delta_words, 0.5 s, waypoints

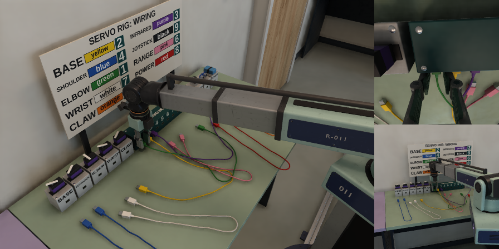R -157 765 791, 0 100 0, 59 0 81, 23. Base. Camera 1608, 0 65 76, 100 -1 0

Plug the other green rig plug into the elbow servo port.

R right 72 up 31 away 42 tipaway 0 B499500500
